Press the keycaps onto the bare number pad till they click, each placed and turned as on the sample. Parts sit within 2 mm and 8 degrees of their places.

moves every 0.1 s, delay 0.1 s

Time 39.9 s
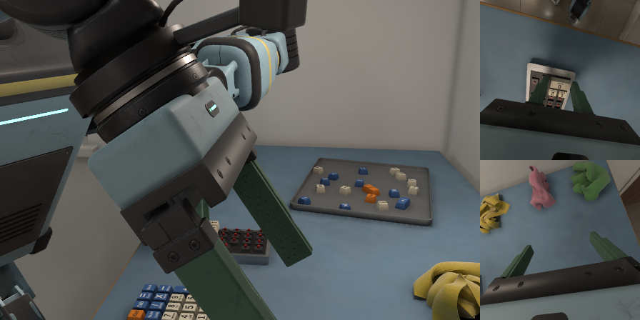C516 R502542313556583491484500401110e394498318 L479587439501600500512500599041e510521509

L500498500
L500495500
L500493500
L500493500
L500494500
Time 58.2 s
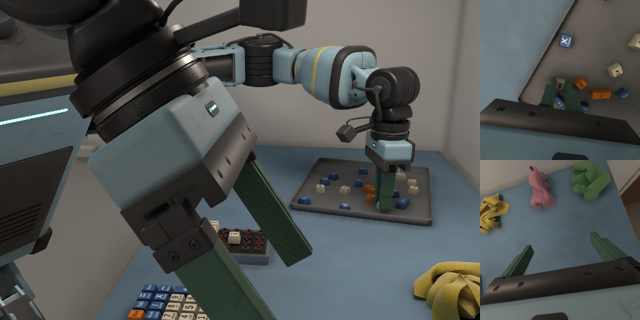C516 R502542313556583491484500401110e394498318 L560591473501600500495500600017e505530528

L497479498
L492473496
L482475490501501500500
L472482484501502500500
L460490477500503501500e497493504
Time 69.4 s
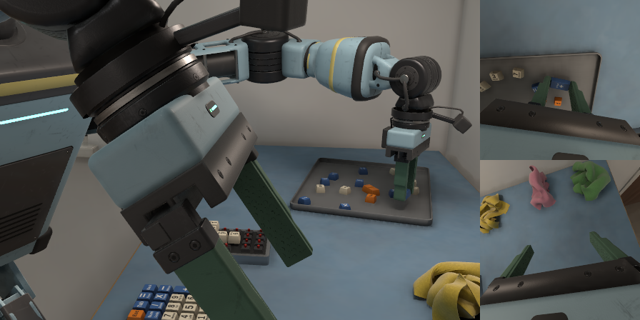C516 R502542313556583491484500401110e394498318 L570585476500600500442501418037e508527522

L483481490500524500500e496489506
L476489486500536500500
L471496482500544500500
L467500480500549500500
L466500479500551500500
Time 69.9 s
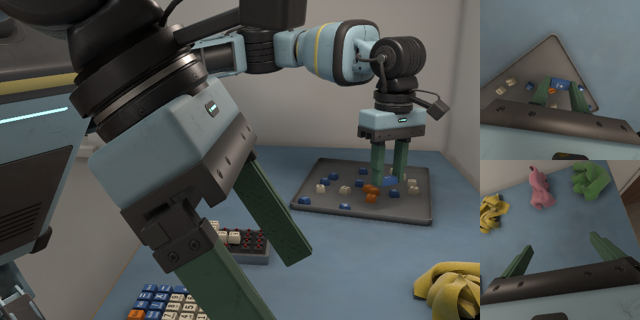C516 R502542313556583491484500401110e394498318 L559578468501600501406501466037e506523525

L465499478500551500500e498497503
L465500479500551501500
L465500479500552501500
L465500479499552500500
L465500479499552500500e501498497
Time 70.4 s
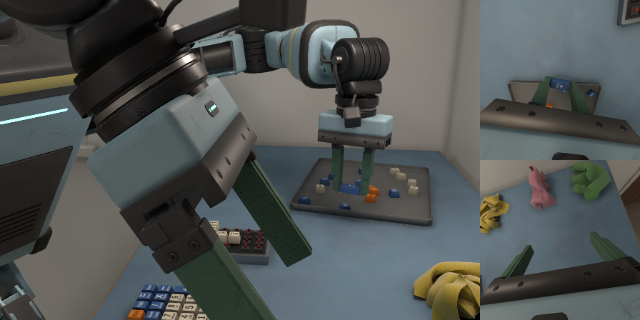C516 R502542313556583491484500401110e394498318 L540578457501600500419500558037e505523527

L466500479500552500500e503496491
L466500478500552500500e504496488
L466500479500551501500
L466500479500551500500
L465500479500552500500
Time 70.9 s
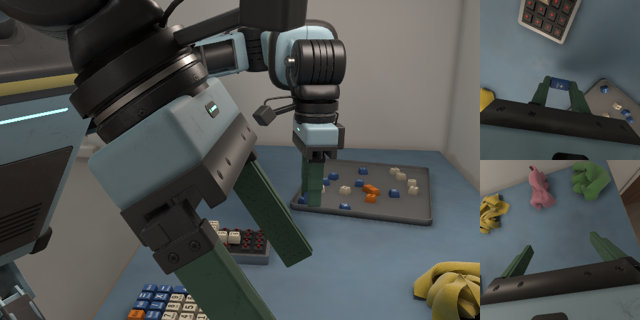C516 R502542313556583491484500401110e394498318 L521578445500600500502500600037e506522523

L465501479500552500500e505496482
L466501479500552500500
L466502479500552500500
L466504480500551500500
L468506481500548500500e505501476
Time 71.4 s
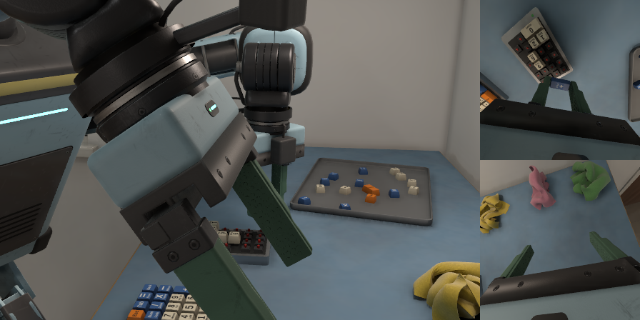C516 R502542313556583491484500401110e394498318 L502578434500600500584500554037e510521513

L471507482500544500500e504500475
L477507485500535500500e503501479
L483506489500525500500e502500485
L491505495500514500500
L496502498499506500500
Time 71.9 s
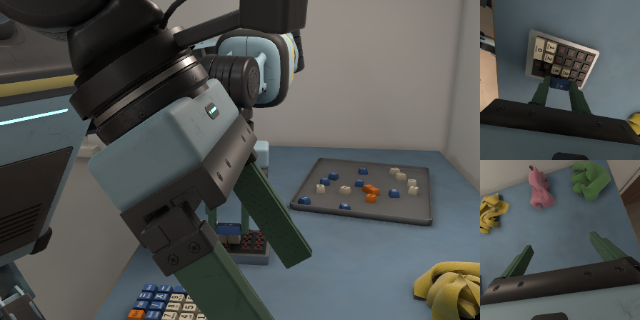C516 R502542313556583491484500401110e394498318 L490582426501600500600499491037e512522501

L498501500500502501500
L500500500
L500500499500500500500
L500500500
hold
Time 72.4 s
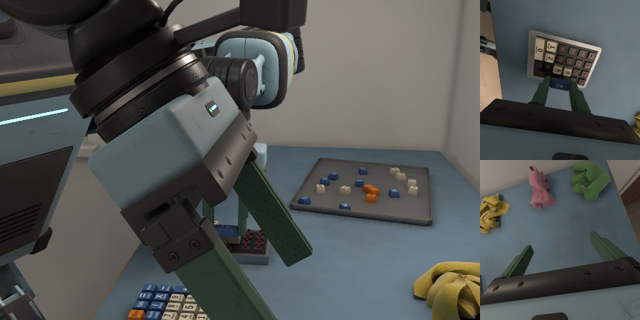C516 R502542313556583491484500401110e394498318 L489582425500600500599500488037e512522500

hold
hold
L501501500
L501502500
L500503501
L500504501
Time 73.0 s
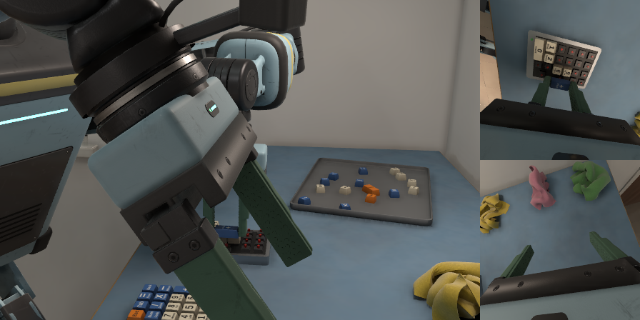C516 R502542313556583491484500401110e394498318 L489583426500600500599500488037e512522500

L500506500
L500507500
L500506500
L500505500
L500503500
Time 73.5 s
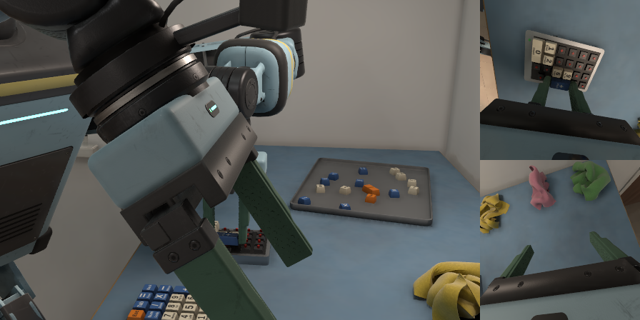C516 R502542313556583491484500401110e394498318 L489586426500600500599500488037e512524500

L500502500
hold
hold
hold
L500500500500500500515
L500500500500500500505
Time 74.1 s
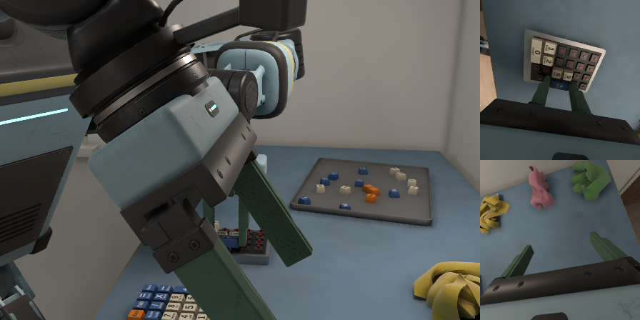C516 R502542313556583491484500401110e394498318 L489587426500600500599500488037e512524500

hold
hold
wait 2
L500499500
L500496500
L500493500
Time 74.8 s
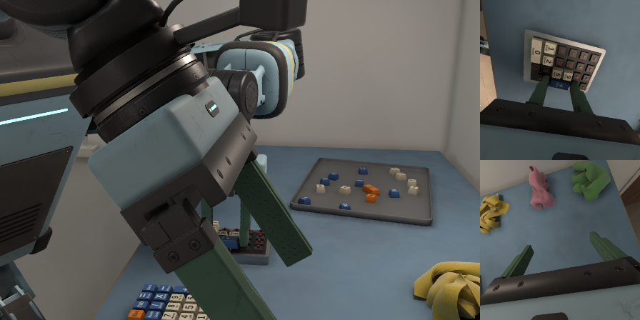C516 R502542313556583491484500401110e394498318 L489586426500600500599500488042e512524500

L500492500
L500494500
hold
hold
hold
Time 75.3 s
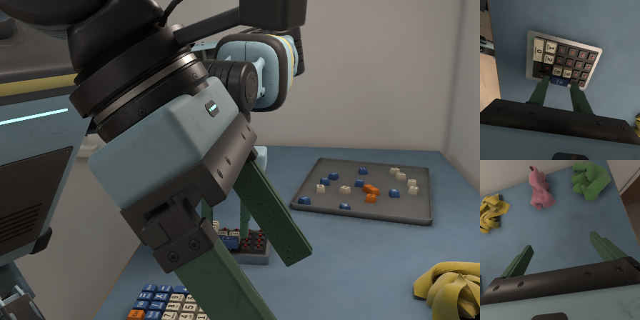C516 R502542313556583491484500401110e394498318 L489583426500600500599500488042e512523500

L500500500500500500460
L500500500500500500460
L500500500500500500462
hold
hold
hold
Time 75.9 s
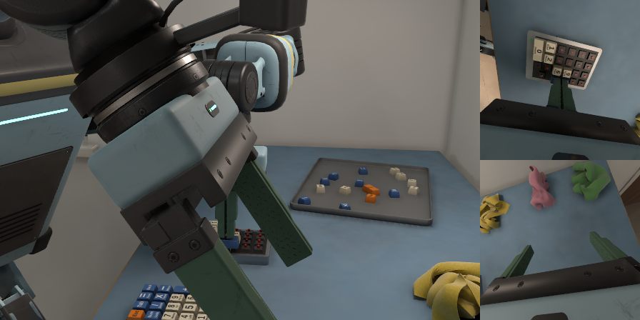C516 R502542313556583491484500401110e394498318 L489583426500600500599500488000e512523500

hold
L500501500
L500503500
L500505500
L500505500
L500504500
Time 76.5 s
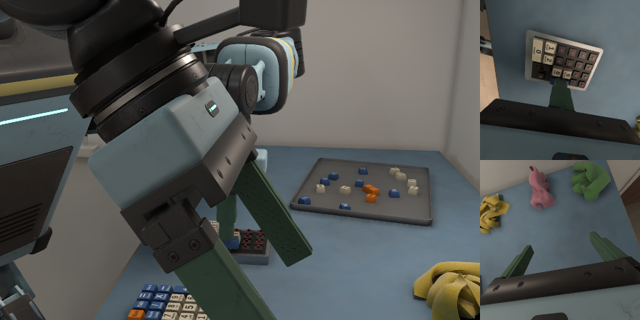C516 R502542313556583491484500401110e394498318 L489585426500600500599500488000e512524500

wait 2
L500501500
L501497501500498500500
L504489505500493500500
L509483510500486500525
L517484516500476500500e496492523
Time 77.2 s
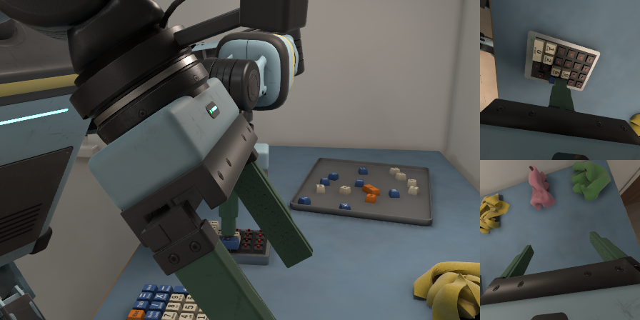C516 R502542313556583491484500401110e394498318 L491582427500600500600500496000e512523501

L524489522500466500500e494492529
L530494528500457500500
L533498531500452500500
L534500533500450501500
L535500533500449501500e489504532
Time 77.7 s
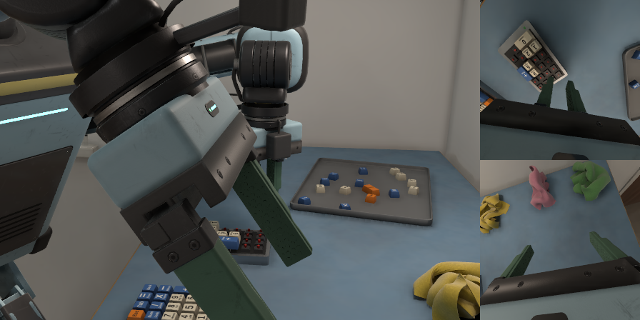C516 R502542313556583491484500401110e394498318 L505578441500600500577500564025e508521517

L535500533500449500500e488502530
L535500533501450500500
L535500534501449500500
L535501533500449500500
L535500533500449500500
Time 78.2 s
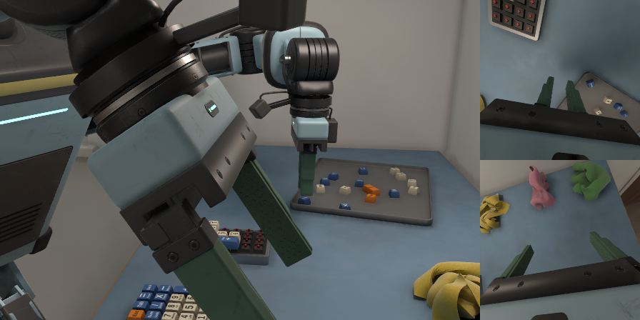C516 R502542313556583491484500401110e394498318 L524578459500600500492500600025e502524533

L535500533500449500500e492502513
L535501533501449500500e493500511
L535502533501450500500e495502508
L535505533501449500500e496505507
L534507533501450499500e498505504
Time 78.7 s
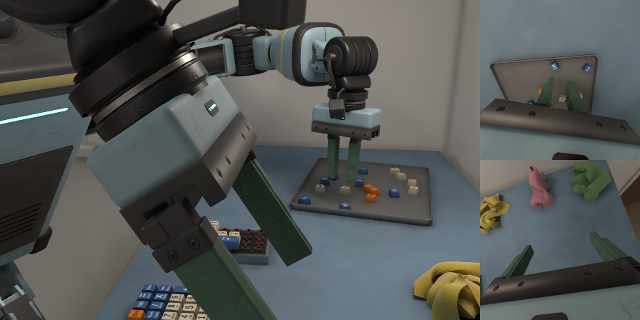C516 R502542313556583491484500401110e394498318 L543578478500600500414500551025e498526540

L533510531501453499500e499504502
L530513528500457500500e500502500
L523512522500466500500
L517510515500476499500
L510508508501486499500
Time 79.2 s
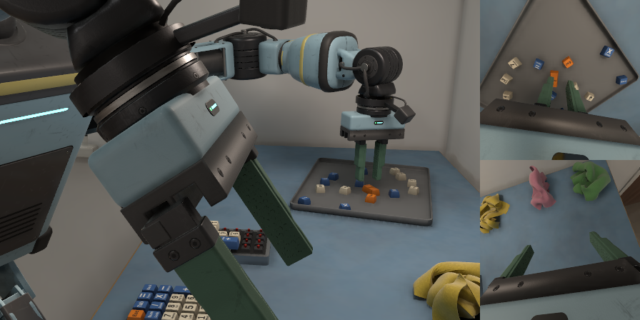C516 R502542313556583491484500401110e394498318 L558584492500600501403500476025e498528541

L504504503500494500500
L501502501
hold
L500500500
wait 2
L500501500
L500503500
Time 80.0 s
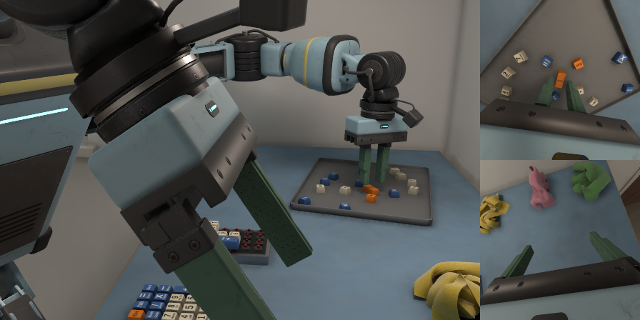C516 R502542313556583491484500401110e394498318 L560586494500600501405500468025e498529541

L499506500
L499508500
L500508500501501499500
L500508500
L500506500500500500500
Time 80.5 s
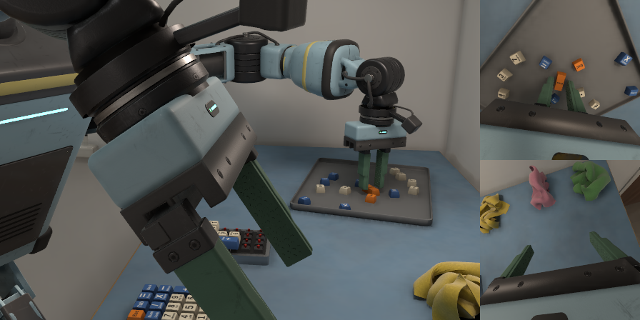C516 R502542313556583491484500401110e394498318 L560589494500600501405501468025e498530541

L500504500
hold
hold
L500500500500500500489
hold
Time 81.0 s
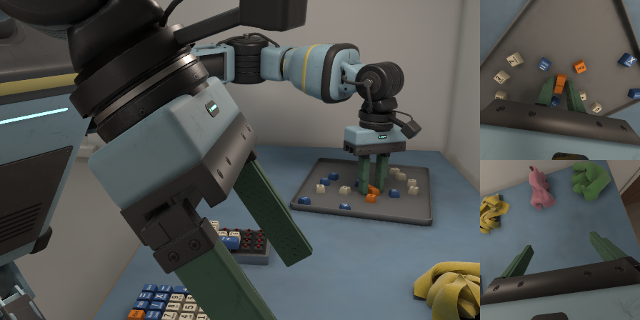C516 R502542313556583491484500401110e394498318 L560591494500600501405501468025e498530541

hold
L500500500500500500494
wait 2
L500496500
L500490500
L498480499500501500500
L495474496500504500500
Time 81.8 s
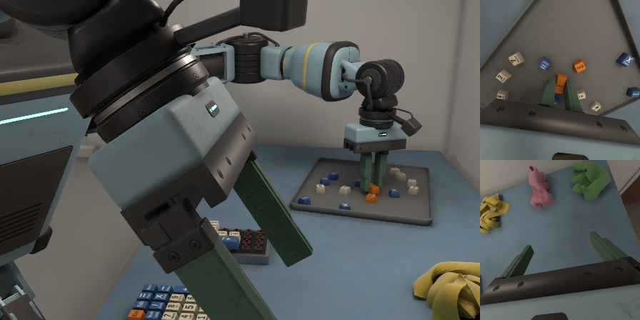C516 R502542313556583491484500401110e394498318 L560589494500600501405501468017e498530541

L487475489500510500500
L478481482500515500500
L468488474500523500500
L460496467500529500500e498494501
L455499463500532501500e500494499
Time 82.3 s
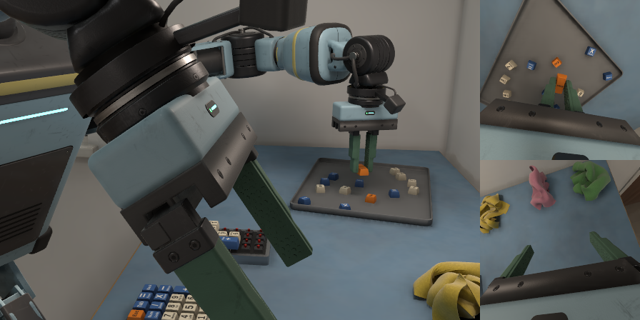C516 R502542313556583491484500401110e394498318 L551578486501600501400501491017e497528542

L453499461500533501500
L452500460500534501500
L452501460500534501500
L452501460500534501500
L452500460499534501500e512491477
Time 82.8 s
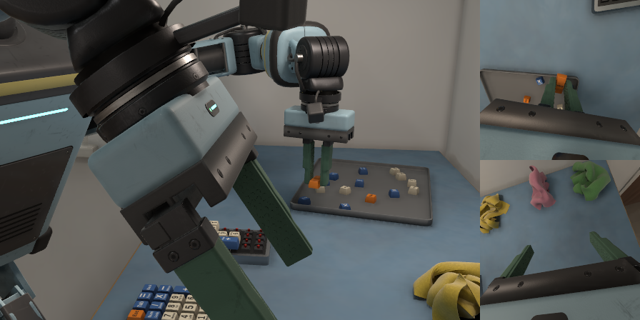C516 R502542313556583491484500401110e394498318 L526578465501600501414501550017e499526538

L452501461499534501500e513489471
L452501461500534500500e514488467
L452502460500534500500
L453504461500534501500
L456506463500532501500
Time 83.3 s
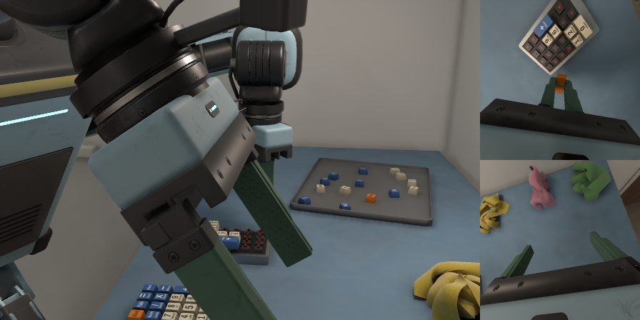C516 R502542313556583491484500401110e394499318 L500578444502600501461500592017e507520521

L460507467500529501500e509495454
L469507474499523500500e505497462
L478506481499516500500e503499473
L487504489499509501500
L495502495
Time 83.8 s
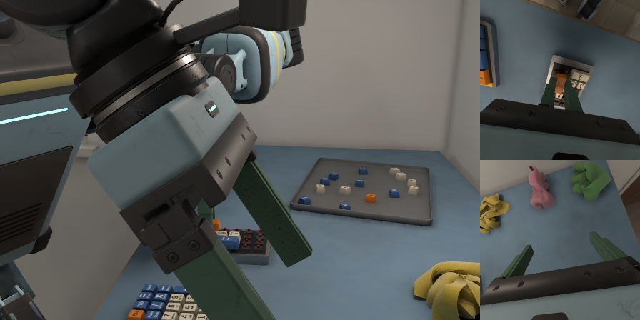C516 R502542313556583491484500401110e394498318 L481582428501600500508500600017e511518499

L499502499500501500500
hold
hold
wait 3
L500501500
L500503500
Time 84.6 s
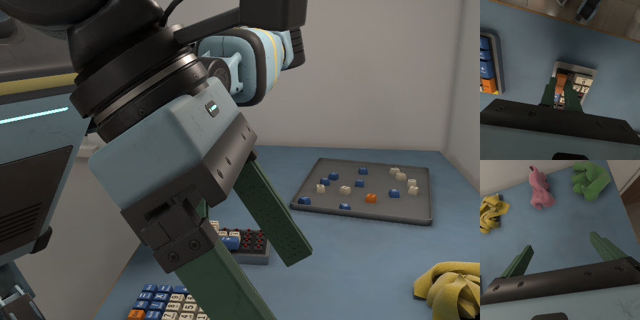C516 R502542313556583491484500401110e394498318 L480582427501600500512500599017e511519498

L499505500
L499506500
L500506500
L501506500
L500505500
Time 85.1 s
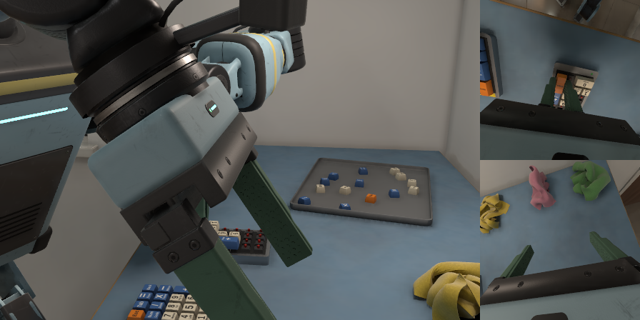C516 R502542313556583491484500401110e394498318 L479585427501600500512500599017e512520497

L500504500
hold
hold
hold
L500500500500500500514
L500500500500500500505
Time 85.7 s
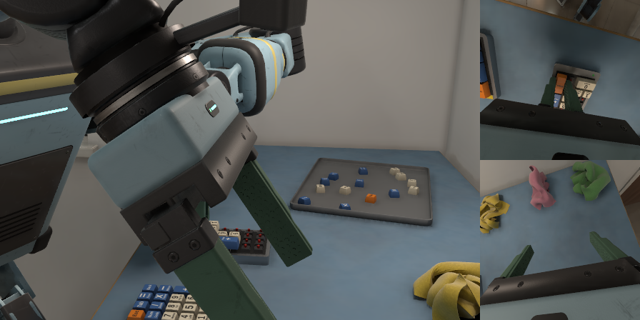C516 R502542313556583491484500401110e394498318 L480586427501600500512500599017e512521497

hold
hold
L500498500
L500496500
L500493500
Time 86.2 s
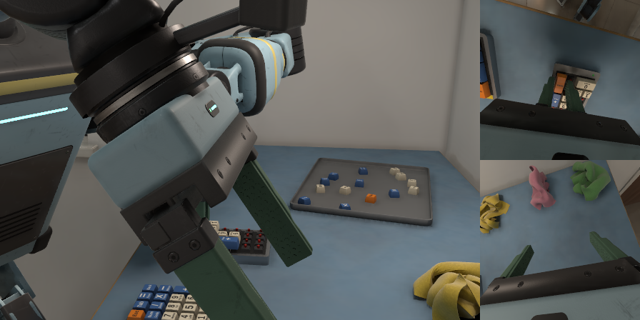C516 R502542313556583491484500401110e394498318 L480586427500600500512500599022e512521497

L500493500
L500494500
hold
hold
hold
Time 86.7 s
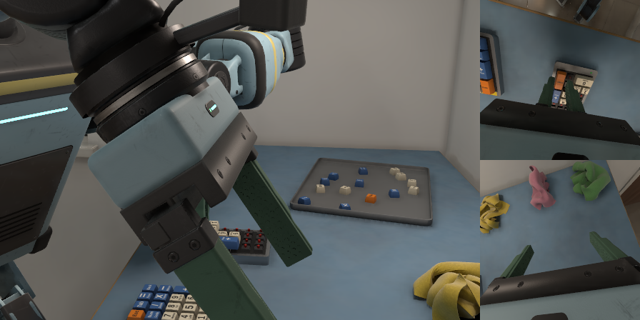C516 R502542313556583491484500401110e394498318 L480583427501600500512500599022e512520498

L500500500500500500478
hold
hold
hold
L500501500
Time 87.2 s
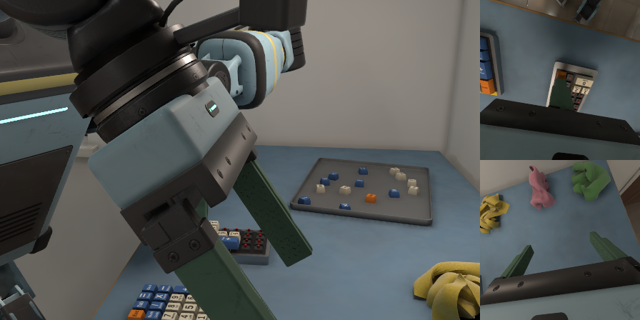C516 R502542313556583491484500401110e394498318 L480583427501600500512500599000e512520498

L500502500
L500503500
L500505500
L500505500
L500504500
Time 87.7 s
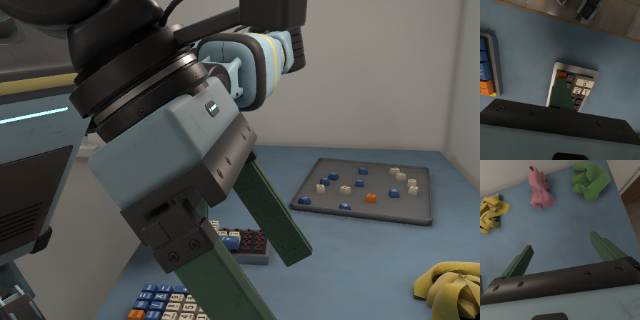C516 R502542313556583491484500401110e394498318 L480585427501600500512500599000e512520497

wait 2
L501501500
L501497501500499500500
L506489505500494500500
L511483511500487500525e496489517
L520484520500478500500
